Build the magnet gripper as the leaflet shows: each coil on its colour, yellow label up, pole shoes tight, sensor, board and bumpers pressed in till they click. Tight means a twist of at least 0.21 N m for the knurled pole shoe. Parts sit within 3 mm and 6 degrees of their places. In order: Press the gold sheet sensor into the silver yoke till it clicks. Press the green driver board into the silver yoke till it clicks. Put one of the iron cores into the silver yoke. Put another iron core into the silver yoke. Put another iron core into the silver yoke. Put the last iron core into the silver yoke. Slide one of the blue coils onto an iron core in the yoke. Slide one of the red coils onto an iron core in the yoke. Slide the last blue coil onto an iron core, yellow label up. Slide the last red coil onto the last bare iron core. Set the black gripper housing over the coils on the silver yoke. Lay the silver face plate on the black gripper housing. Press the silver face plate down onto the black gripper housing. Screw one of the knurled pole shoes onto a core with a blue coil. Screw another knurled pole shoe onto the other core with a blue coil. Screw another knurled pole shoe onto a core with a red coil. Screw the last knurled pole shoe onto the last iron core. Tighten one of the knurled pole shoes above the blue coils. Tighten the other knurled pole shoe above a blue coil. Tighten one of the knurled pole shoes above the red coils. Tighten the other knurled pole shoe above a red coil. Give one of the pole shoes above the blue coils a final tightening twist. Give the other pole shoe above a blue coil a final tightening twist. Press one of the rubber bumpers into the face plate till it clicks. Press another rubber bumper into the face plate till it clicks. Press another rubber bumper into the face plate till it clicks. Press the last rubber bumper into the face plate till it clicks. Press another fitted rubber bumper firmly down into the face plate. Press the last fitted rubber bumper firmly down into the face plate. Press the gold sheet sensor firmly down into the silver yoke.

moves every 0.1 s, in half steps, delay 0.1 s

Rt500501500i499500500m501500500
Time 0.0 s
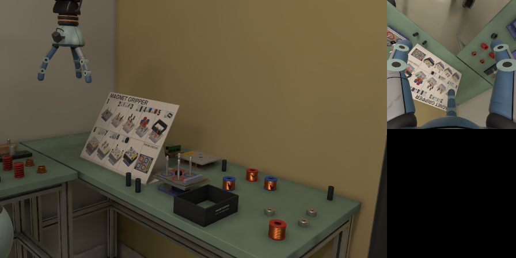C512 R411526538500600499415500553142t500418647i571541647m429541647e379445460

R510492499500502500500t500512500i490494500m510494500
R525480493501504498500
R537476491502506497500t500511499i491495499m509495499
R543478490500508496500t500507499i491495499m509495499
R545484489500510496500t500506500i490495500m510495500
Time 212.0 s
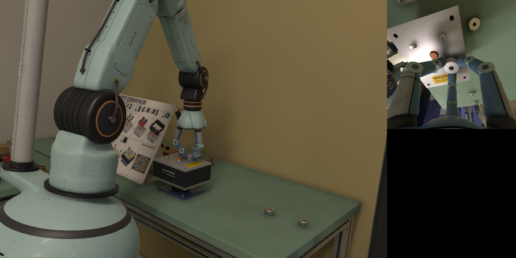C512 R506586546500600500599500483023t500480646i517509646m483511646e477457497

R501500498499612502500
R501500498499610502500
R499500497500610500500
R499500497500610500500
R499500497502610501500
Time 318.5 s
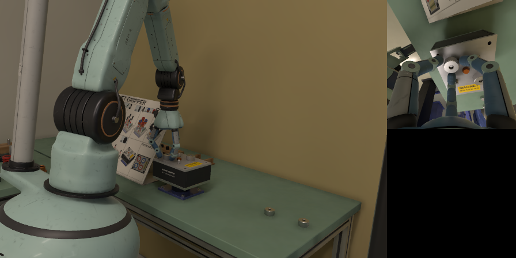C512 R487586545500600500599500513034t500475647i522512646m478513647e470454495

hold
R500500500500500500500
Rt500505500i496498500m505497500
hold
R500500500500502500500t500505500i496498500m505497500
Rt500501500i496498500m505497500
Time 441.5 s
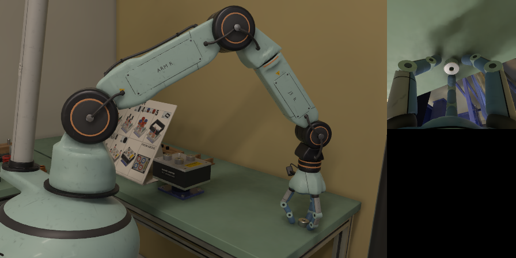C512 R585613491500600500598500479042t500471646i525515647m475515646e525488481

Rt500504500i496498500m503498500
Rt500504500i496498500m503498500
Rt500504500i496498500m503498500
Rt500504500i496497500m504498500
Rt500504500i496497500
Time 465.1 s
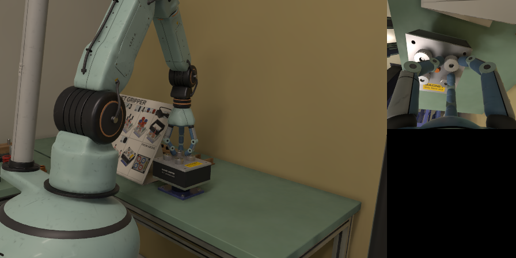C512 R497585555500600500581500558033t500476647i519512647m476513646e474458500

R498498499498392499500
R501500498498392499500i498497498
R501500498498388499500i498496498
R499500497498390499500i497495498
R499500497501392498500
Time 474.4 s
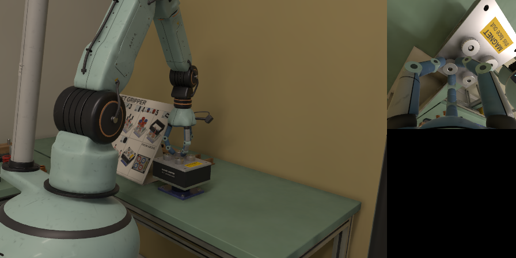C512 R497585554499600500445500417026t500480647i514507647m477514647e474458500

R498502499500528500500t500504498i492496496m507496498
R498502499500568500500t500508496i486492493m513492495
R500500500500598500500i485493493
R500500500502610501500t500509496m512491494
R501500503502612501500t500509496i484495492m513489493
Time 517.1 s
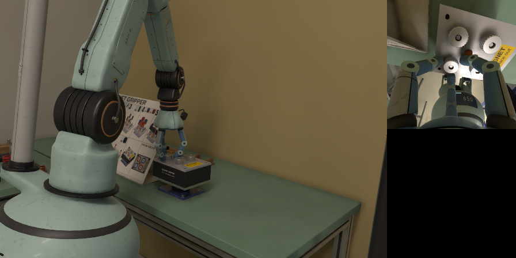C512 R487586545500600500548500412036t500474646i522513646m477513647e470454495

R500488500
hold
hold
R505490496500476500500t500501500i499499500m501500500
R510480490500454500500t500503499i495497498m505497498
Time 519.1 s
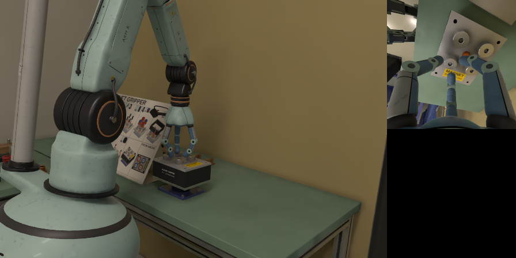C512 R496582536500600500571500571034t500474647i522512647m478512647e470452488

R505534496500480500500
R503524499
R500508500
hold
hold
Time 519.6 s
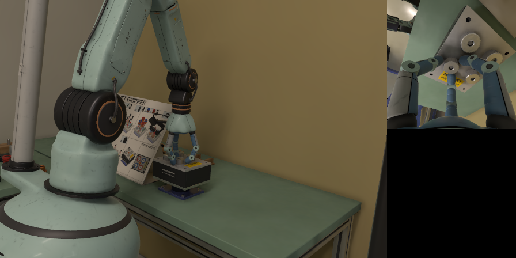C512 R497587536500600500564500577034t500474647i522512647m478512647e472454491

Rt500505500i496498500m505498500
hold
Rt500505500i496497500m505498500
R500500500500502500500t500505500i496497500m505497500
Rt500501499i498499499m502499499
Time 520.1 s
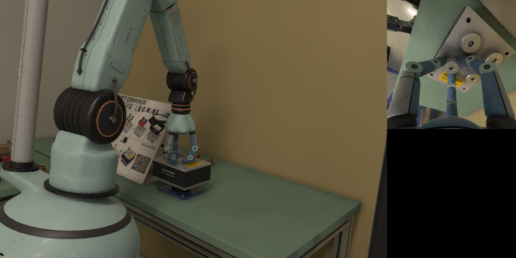C512 R497587536500600500564500576026t500479647i519511647m482511647e472454491

R500500500500504500500t500511495i486492492m515491492
R500500500500506500500t500522488i473485482m527484482
R500500500500508500500t500528483i467481474m533480473
R500500500500510500500t500527484i467482475m532480474
R500498500500510500500m531480475
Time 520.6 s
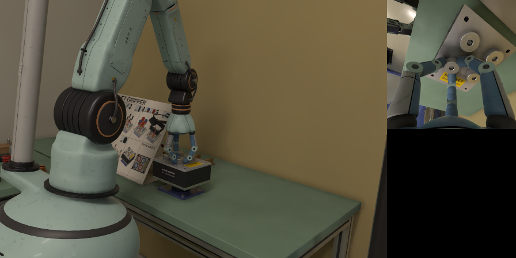C512 R497587536500600500569500572022t500481646i517509646m485511646e473454491

R500498500500510500500
R500498500500508500500
R500498500500508500500
R500498500500508500500
R500498500500508500500i466485476m529478476
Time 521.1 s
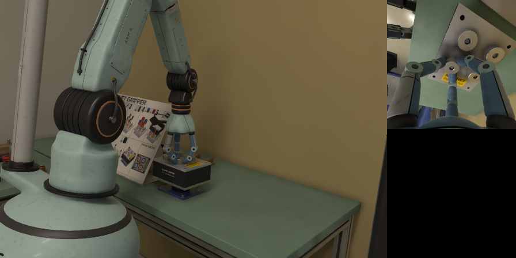C512 R497587536500600500574500567022t500481646i518508646m485512646e473454491

R500498500500508500500
R500498500500508500500
R500498500500508500500i465486476m529477476
hold
R500498500500504500500
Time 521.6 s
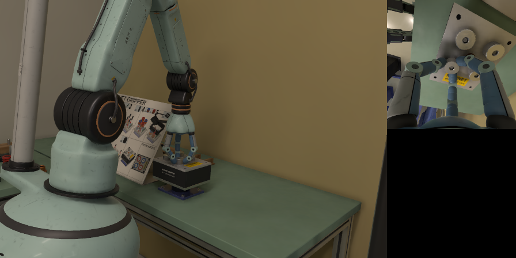C512 R497587536500600500578500562022t500481646i518508646m485512646e473454491

R500498500500504500500i464487476m528476476
hold
R500498500500504500500
hold
R500498500500504500500i465486475m528475475
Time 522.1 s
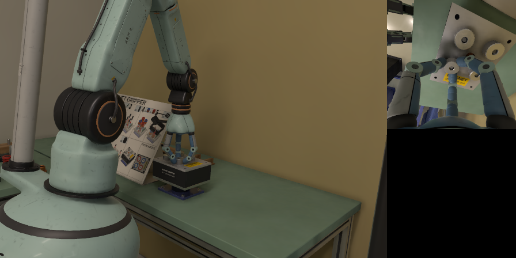C512 R497587536500600500580500561022t500481646i517509646m485512646e473454491

hold
R500498500500504500500
hold
R500498500500504500500
Ri464487475m528475475
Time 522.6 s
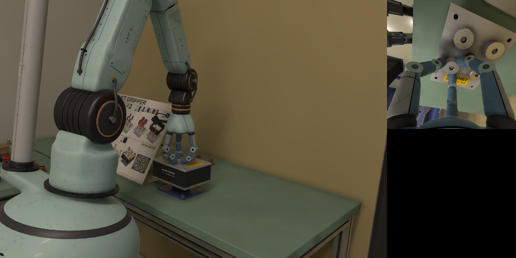C512 R497587536500600500581500559022t500481646i517509646m485511646e473454491

R500498500500504500500
hold
R500498500500504500500
hold
R500498500500504500500
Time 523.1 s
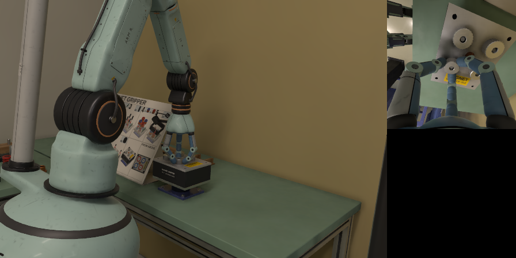C512 R497587536500600500582500557022t500481646i517509646m484510646e473454491

hold
R500498500500504500500
hold
R500498500500504500500t501526485i464488475m528475475
hold
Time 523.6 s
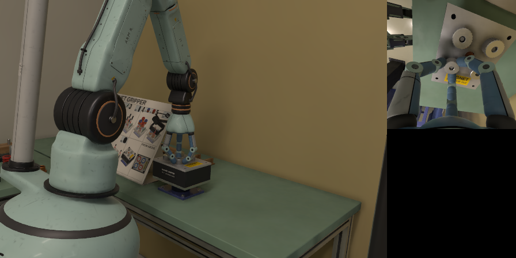C512 R497587536500600500583500555022t500481646i517509646m484510646e473454491

R500498500500504500500
R500498500500506500500
hold
R500498500500504500500
hold
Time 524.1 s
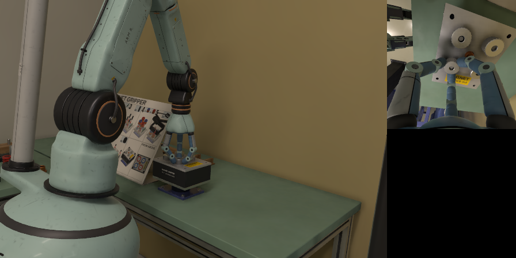C512 R497587536500600500585500553022t500481646i517510646m484509646e473454491

R500498500500504500500
hold
R500498500500504500500
hold
R500498500500504500500
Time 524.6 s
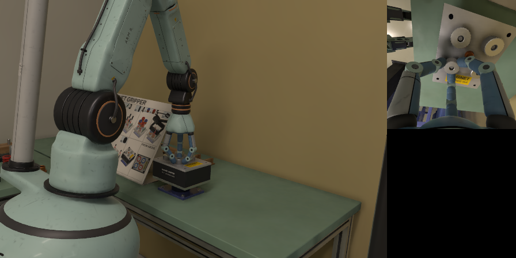C512 R497587536500600500586500552022t500481646i517510646m484509646e472454491

R500498500500506500500
hold
R500498500500504500500
R500498500500504500500
R500498500500504500500
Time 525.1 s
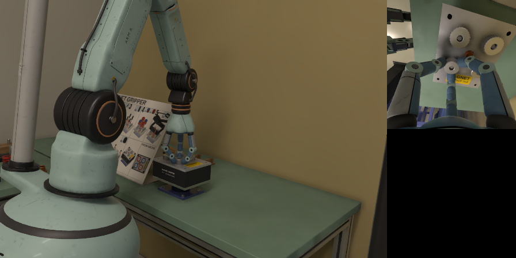C512 R497587536500600500587500549022t500481646i517510646m484509646e472454491

R500500500500500500500
hold
Rt501526485m529477476
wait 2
Rt501523488i469487480m527482480
Rt500510496i486495494m512491494
R500498500t500499500i501500500m499500500
Rt500497500i502501500m497501500
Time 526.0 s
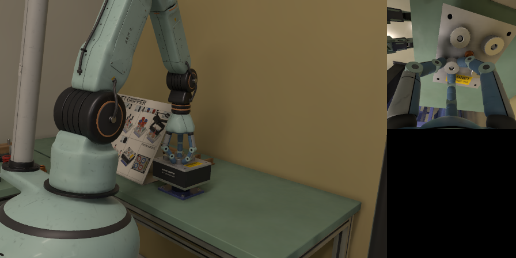C512 R497587536500600500587500550023t500480646i517510646m484510646e472454491

Rt500496500i502502500m497501500
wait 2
Ri501501500m498501500
Rt500499500i502501500
Rm498501500
R500496500t500499500
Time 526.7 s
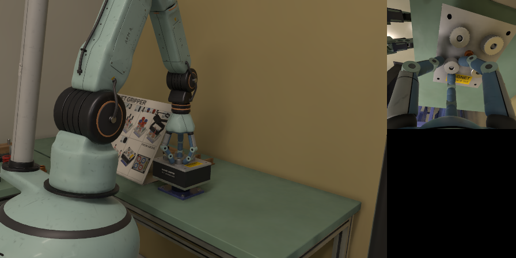C512 R497587536500600500587500549031t500476646i520512646m479512646e472454491

R499480506500490500500m499501500
R499460513500478500500
R501464523500462500500
R499482530500444500500
R499494530500436500500
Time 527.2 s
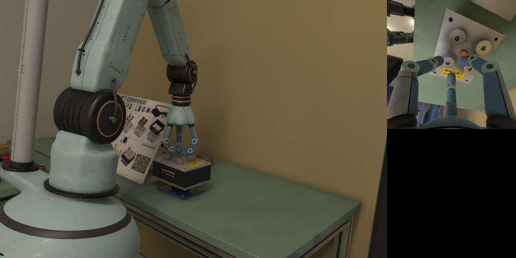C512 R496580539500600500577500563034t500475646i522513646m478513646e470452488

R499498530500434500500
R500500528501434498500
R499502527501436498500
R499502527500436500500
R500504528498434499500
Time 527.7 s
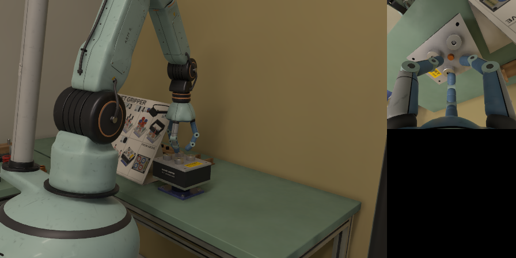C512 R496580547500600500520500598034t500475646i522513646m478513646e471454493

R499506530498434499500
R498512531500436500500
R500524525503454499500
R501536514501478498500
R500528504500490500500
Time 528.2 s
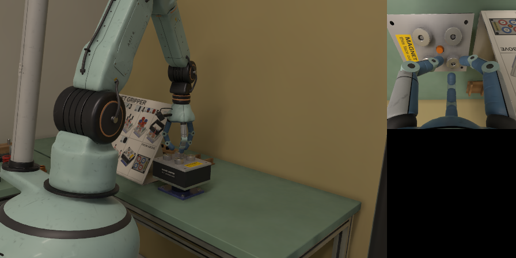C512 R496583554500600500470500595034t500475646i522513646m478513646e473457499

R499512502
hold
hold
R500500500500502500500t500503500i498498500m503498500
Rt500504500i496498500m504498500
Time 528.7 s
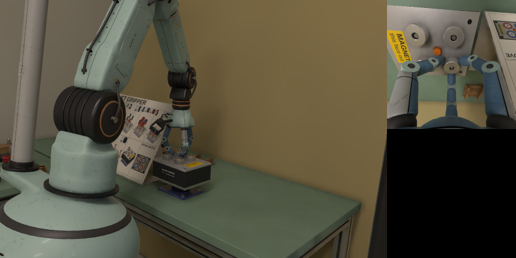C512 R496587555500600500466500594034t500475646i522513646m478513646e474459501

Rm504498500
R500500500500502500500t500504500i496498500m504498500
Rt500504500i501500500m504498500
R500500500500502500500t500501500i499499500m501499500
R500500500500506500500t500510495i486492492m514492492
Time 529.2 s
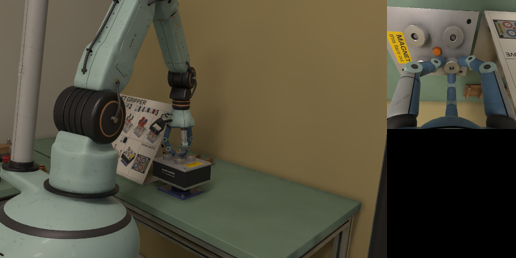C512 R496587555500600500468500595026t500479647i519511647m482511647e474459501

R500500500500508500500t500518490i475486485m523486485
R500500500500510500500t500519490i475486484m524486484
R500498500500510500500
R500498500500510500500
R500498500500508500500t500519490i474486484m524485484
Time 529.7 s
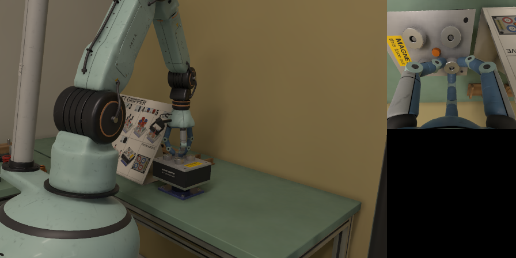C512 R496587555500600500475500597023t500481646i518510646m484510646e474459502

R500498500500508500500t500522488i471485481m526483481
R500498500500508500500t500524486i468483478m529481478
R500498500500508500500t500525485i467483476m530481476
R500498500500506500500
R500498500500506500500
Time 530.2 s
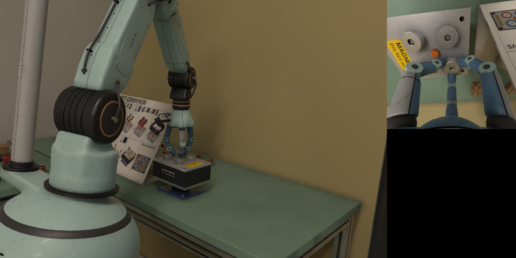C512 R496587555500600500482500598022t500481645i518509646m484510645e474459502

R500498500500508500500
R500498500500508500500
R500498500500508500500
R500498500500508500500
R500498500500508500500
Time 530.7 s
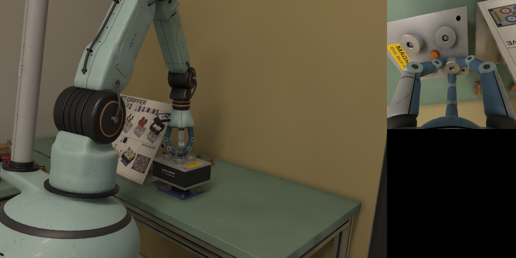C512 R496587555500600500489500599022t500481645i518509646m485510645e474459502

R500498500500508500500
R500498500500508500500
R500498500500508500500i466484476m529480477
R500498500500508500500
R500498500500508500500
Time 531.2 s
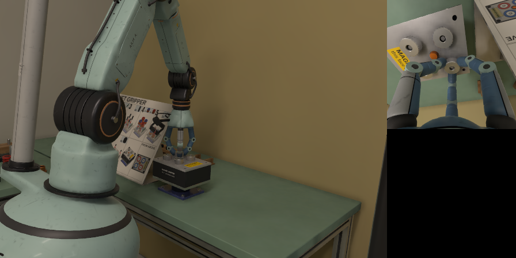C512 R496587555500600500496500600022t500481645i518509646m485510645e474459502

R500498500500508500500
R500498500500508500500
R500498500501508498500
R500498500501508498500
R500498500500508500500i465485476m529479477
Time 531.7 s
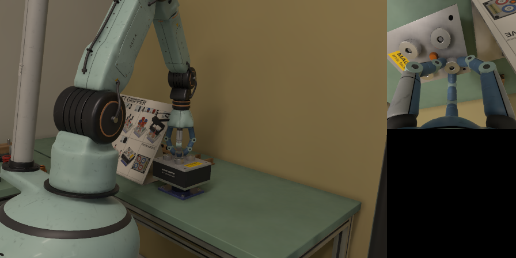C512 R496587555500600500503500600022t500481645i518509646m485510645e474459502

hold
R500498500500504500500
hold
R500498500500504500500
hold
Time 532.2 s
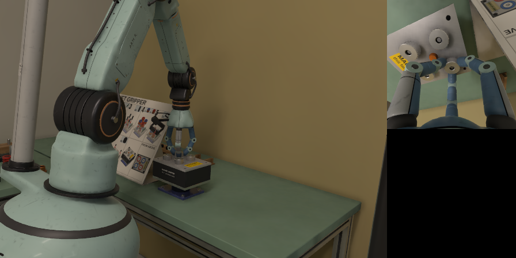C512 R496587555500600500507500600022t500481645i518509646m485510645e474459502

R500498500500504500500
Ri465486476m528478477
R500498500500504500500
hold
R500498500500504500500
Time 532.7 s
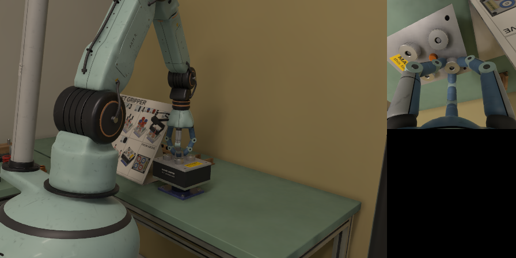C512 R496587555500600500509500600022t500481645i518509646m485510645e474459502

hold
R500498500500504500500
hold
R500498500500504500500
hold
